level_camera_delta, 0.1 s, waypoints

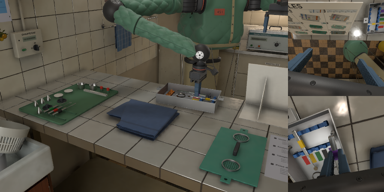R 271 501 1190, 0 100 0, -51 0 -86, 11. L 628 193 1199, 0 100 0, -74 0 67, 110. Base. Camera 589, 0 40 92, 100 0 0

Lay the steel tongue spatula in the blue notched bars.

R521502503500495500489 L499499501500500500500 B500500500
